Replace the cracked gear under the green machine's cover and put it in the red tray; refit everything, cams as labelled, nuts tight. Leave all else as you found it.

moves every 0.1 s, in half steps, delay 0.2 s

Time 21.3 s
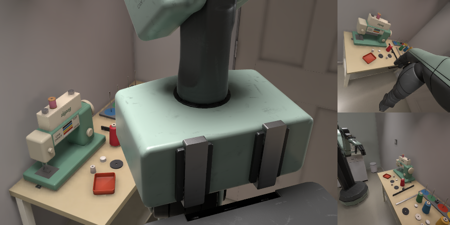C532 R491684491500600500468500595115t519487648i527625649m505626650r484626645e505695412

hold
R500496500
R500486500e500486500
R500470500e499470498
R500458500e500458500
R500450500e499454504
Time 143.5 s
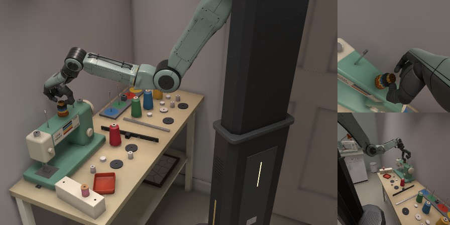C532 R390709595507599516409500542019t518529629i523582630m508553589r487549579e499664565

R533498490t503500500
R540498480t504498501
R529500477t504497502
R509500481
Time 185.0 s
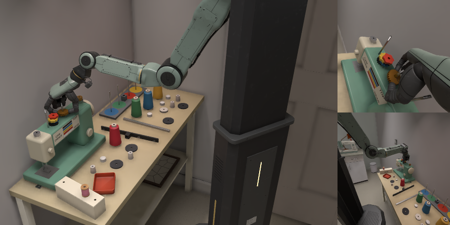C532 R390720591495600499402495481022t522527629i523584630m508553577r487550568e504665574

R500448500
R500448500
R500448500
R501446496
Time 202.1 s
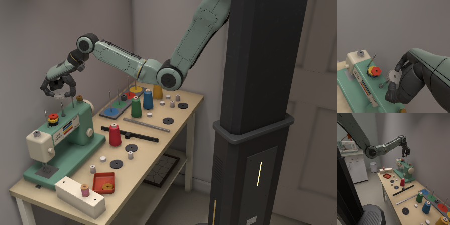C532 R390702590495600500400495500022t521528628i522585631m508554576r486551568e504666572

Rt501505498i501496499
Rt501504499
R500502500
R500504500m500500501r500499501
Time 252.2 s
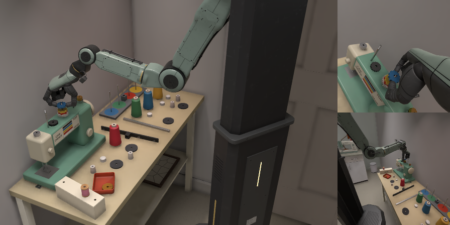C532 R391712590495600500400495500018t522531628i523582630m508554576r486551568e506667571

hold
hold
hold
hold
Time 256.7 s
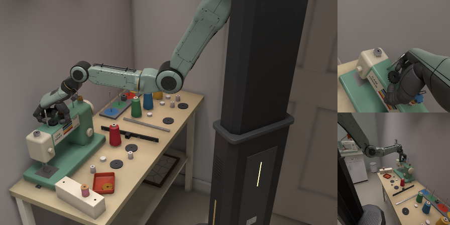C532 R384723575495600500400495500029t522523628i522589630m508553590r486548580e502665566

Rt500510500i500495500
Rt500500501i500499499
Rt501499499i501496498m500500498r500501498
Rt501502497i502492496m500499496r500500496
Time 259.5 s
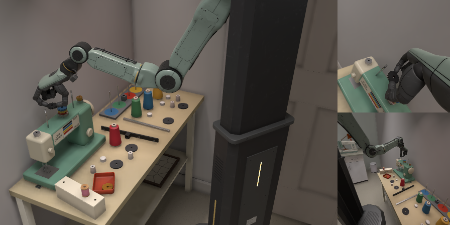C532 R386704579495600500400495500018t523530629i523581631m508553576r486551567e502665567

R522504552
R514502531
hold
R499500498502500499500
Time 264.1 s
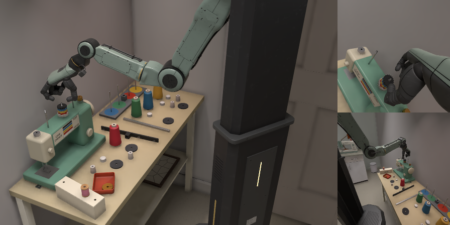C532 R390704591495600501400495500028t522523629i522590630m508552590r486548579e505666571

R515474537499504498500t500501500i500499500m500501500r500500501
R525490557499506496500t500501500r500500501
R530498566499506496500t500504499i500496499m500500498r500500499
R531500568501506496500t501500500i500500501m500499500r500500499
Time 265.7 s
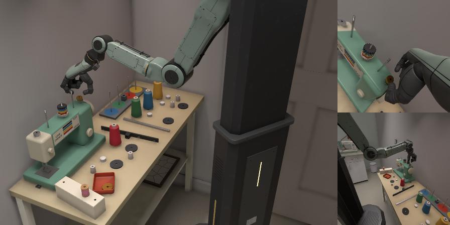C532 R403712617500600500400500509023t522527629i522585630m508552590r486548580e509666579

R498512501
R498524501
R500528500
R502526499
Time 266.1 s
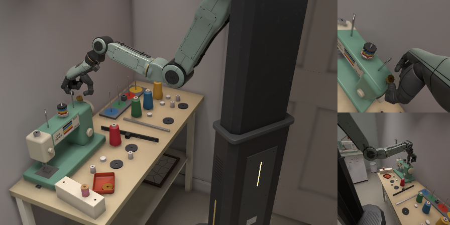C532 R403714617500600501400500509023t522527629i522585630m508552590r486548580e509667579

R502516499
hold
hold
Rt500502500i500498500
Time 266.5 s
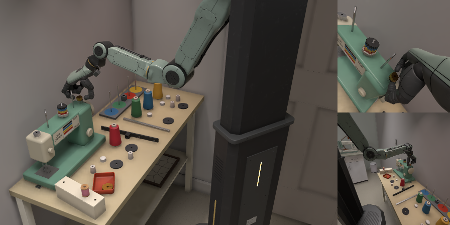C532 R403719617500600500400500509023t522527629i522585630m508552590r486548580e509667579

Rt500505500i500495500
Rt500509500i501492500
Rt500511500i501495500
Ri501495500
Rt500501500i500499500
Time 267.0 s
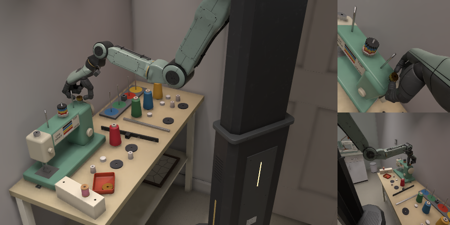C532 R403719617500600501400500509016t522531629i523581631m508552590r486548580e509667579

Rt500496498i500496498m500500498r500500499
Rt501500497i501492496m500499496r500500496
Rt501504496i502490495
Rt501506497i501493497m500500496r500500496
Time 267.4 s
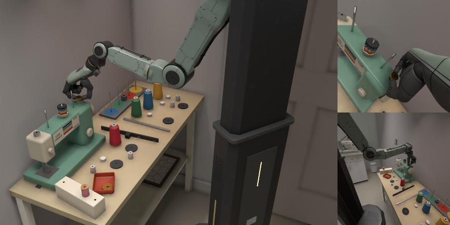C532 R403719617500600501400500509011t522536629i523578631m508552590r486548580e509667579

Rt500509497i501491498m500500496r500500497
Rm500500496r500500497
Rm500500496r500501497
R500496500t501508497i502490496m500500496r500501497
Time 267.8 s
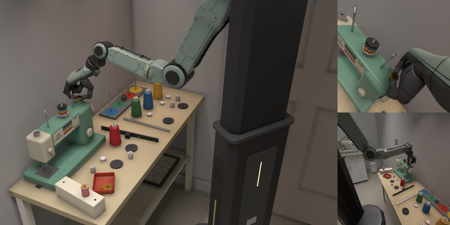C532 R403719617500600501400500509009t523536627i524575629m508552585r486549575e509667579

R500476500
R500456500m500500496r500501497
R500446500
R500444500
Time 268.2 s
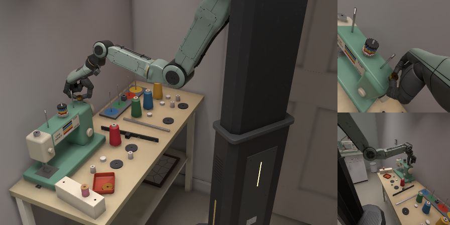C532 R403717617500600501400500509008t522536628i524575631m508552580r486550571e509667579

R500446500m500502499r500501498
R498450499499498498500
R492460488499490498500
R489472476498482501500
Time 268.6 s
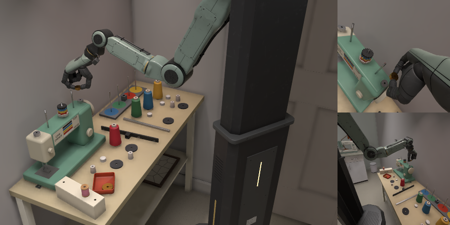C532 R403704617500600501400500509008t522536628i524575631m508552577r486551569e508666579

R483488465498474501500
R479498456500468500500
R478500454500464500500
R478498454500464500500
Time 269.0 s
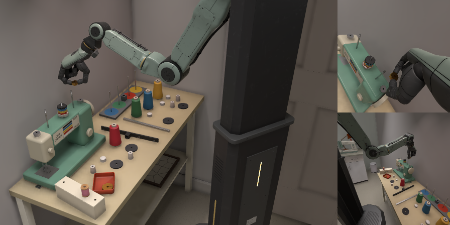C532 R401698612500600500400500496009t522536628i524575631m508554576r486551568e504664581

R478500454500466500500
R478500454498466501500
R481500456498466501500
R479500456500468500500
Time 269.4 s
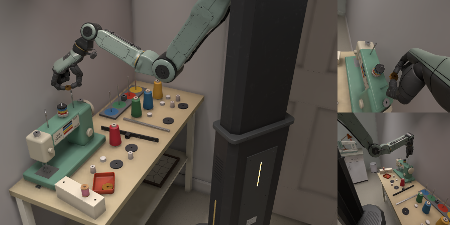C532 R395698602500600501405500469009t522536628i524575631m508554576r486551568e499661581

R483508463500472500500
R488516474500480500500
R495528485498490499500
R501532496498496501500
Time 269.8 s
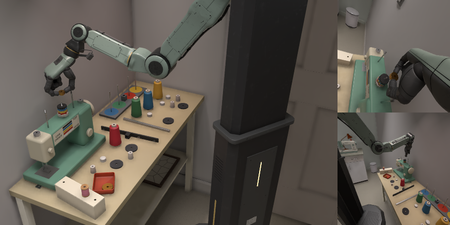C532 R391699592500600501416500446009t522536628i524575631m508554576r486551568e492658581

R502522501
hold
hold
hold
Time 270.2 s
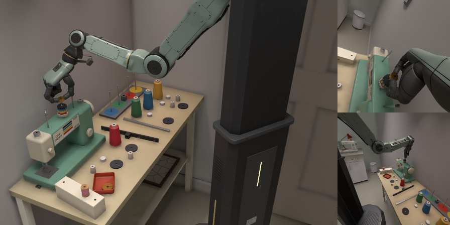C532 R390705591500600500418500442009t522536628i524575631m508554576r486551568e492657581

R500502500t501507498i502489495m500500499r500501500
R498504501
R500506500
R500506500
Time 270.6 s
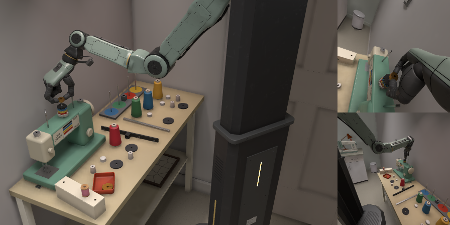C532 R390705591500600500418500442009t523536628i524574631m508554576r486552567e492657581

R500508500
R500506500
R500506500
hold
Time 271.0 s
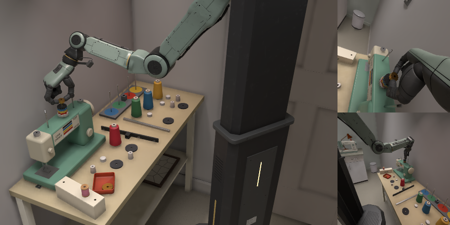C532 R390707591500600500418500442009t523535629i525574630m508554575r486552568e492657581

hold
R500502500
R502498499
R502494499
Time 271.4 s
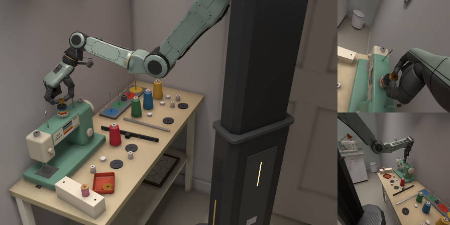C532 R390707591499600500418500442009t523535629i525574630m508554575r486552568e492657581

R500492500
hold
R500496500
hold
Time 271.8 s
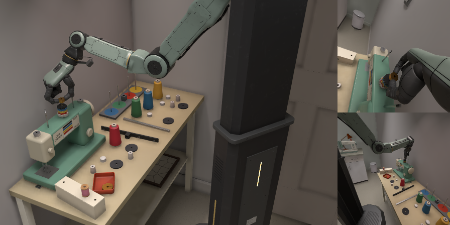C532 R390706591500600500418500442010t523535629i525574630m508554575r486552568e492657581

hold
R498500499
hold
R499502498
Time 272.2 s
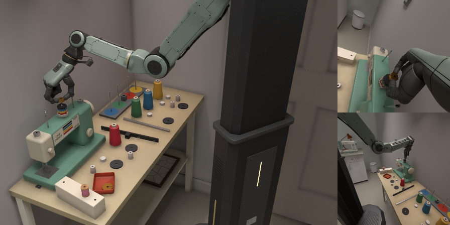C532 R390705590500600500418500442010t523535629i525574630m508554575r486552568e492657581

R500506500
R500508500
R500508500
hold
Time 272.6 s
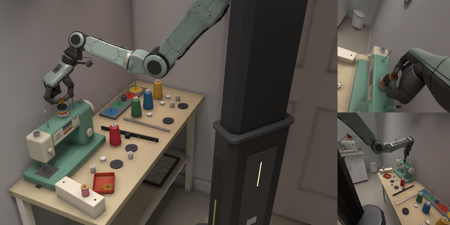C532 R390706590500600500418500442010t523535629i525574630m508554575r486552568e492657581

hold
Rt501509496
hold
hold
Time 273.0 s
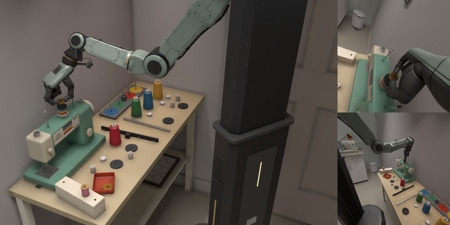C532 R390707590500600500418500442010t523535629i525574630m508554575r486552568e492657581

R500506500
R500510500
hold
hold
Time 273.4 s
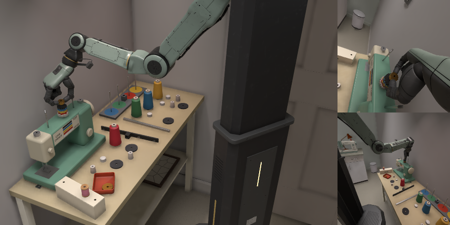C532 R390708590500600500418500442009t523535629i525574630m508554575r486552568e492657581

hold
R502502501500516500500
R504504501500534500500
R504504501500546500500
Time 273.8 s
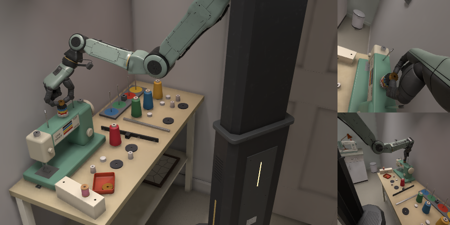C532 R390709590500600500417500444009t523535629i525574630m508554575r486552568e492657581

R504500501500554500500
R504500501502558499500
R504500499502558499500
R504500499500558500500
